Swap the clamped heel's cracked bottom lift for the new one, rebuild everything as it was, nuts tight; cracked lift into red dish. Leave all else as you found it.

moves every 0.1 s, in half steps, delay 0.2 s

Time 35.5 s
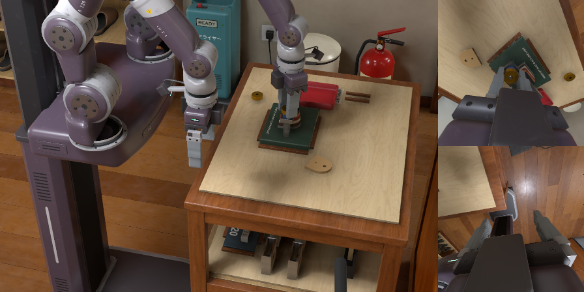C537 R496747569500600500476500403094e448640578 L549767637500600500439500579030e506658654

L498500502502378500500
L498500502502376500500
L498500502502376502500
L498500502502378502500
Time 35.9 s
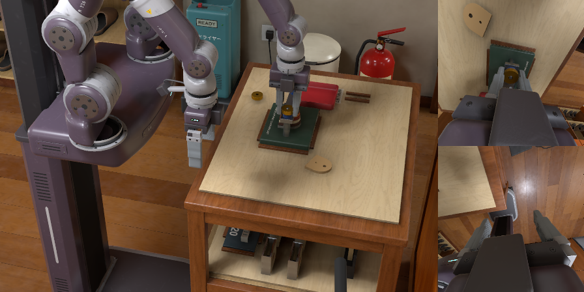C537 R496747569500600500476500403094e448640578 L549767637501600500400501501030e506658654

L498500502502378502500
L498500502500378502500
L498500502500378502500
L498500502500378502500
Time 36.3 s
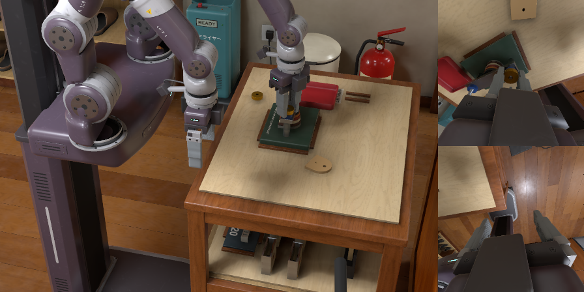C537 R496747569500600500476500403094e448640578 L549767637501600500437500422030e506658654

L498500502500378502500
L498500502500376502500
L498500500500378500500
L498500500500380500500
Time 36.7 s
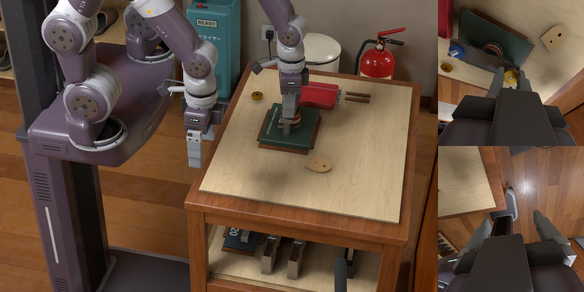C537 R496747569500600500476500403094e448640578 L549767637500600500521500402030e506658654

L498500500500378500500
L498500502500378500500
L498500502500380500500
L498500500500378502500
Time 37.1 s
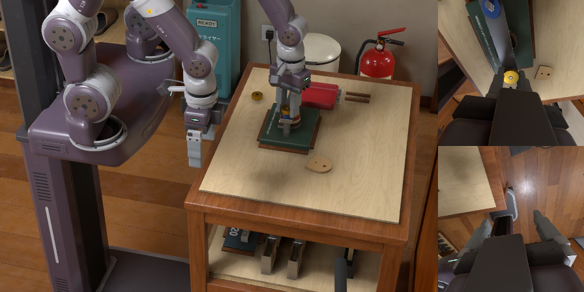C537 R496747569500600500476500403094e448640578 L549767637500600500584500446030e506658654

L498500500500376502500
L498500500500376502500
L498500500502380502500
L498500500500396502510
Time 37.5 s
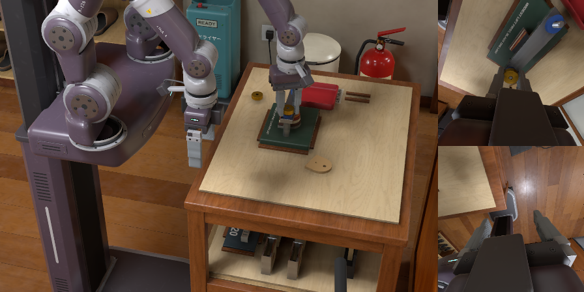C537 R496747569500600500476500403094e448640578 L549767637501600500591500542030e506658654

L498500500500476500508
L498500502500566500500
L498498502500614500500
L498498500500622500500
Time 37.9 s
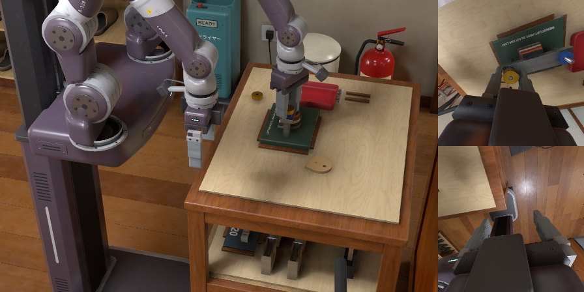C537 R496747569500600500476500403094e448640578 L549767637500600500581500559038e506658654

L498498500500624500500
L498498502500622500500
L498498502498622502500
L498498500498622502500
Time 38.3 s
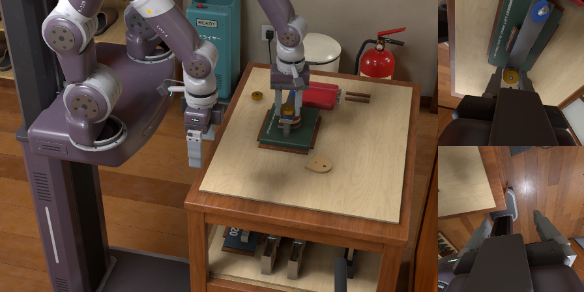C537 R496747569500600500476500403094e448640578 L549767637500600500596500473038e506658654

L498498500500622500500
L498498502500624498500
L498498502500622500500
L498498500500620500500
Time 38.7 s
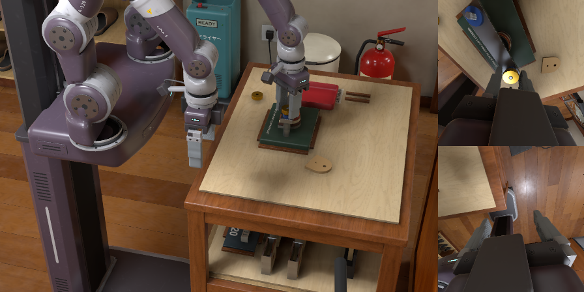C537 R496747569500600500476500403094e448640578 L549767637500600500538500408038e506658654

L500498500498620500500
L498498502498622500500
L498498502500622500500
L498498500500624500500
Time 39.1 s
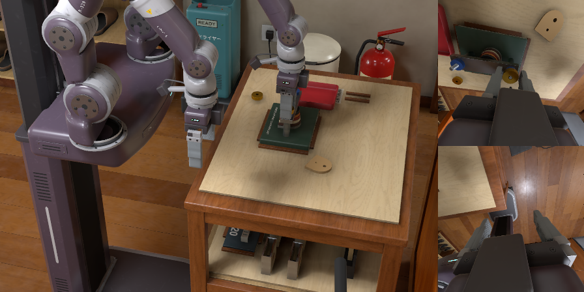C537 R496747569500600500476500403094e448640578 L549767637500600500453500412038e506658654

L498498500500622500500
L498500502500622500500
L498500502500622500500
L498498500498622500500
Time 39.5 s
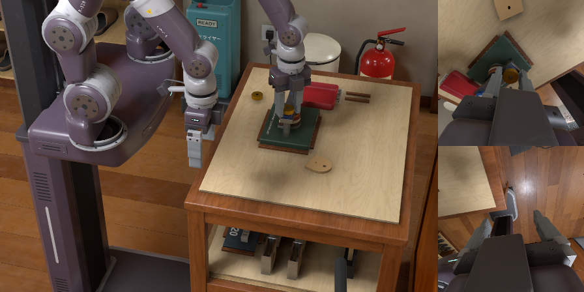C537 R496747569500600500476500403094e448640578 L549767637500600500402500482038e506658654

L498498500498622500500
L498498502498622498500
L498498502500622498500
L500498502500606500483
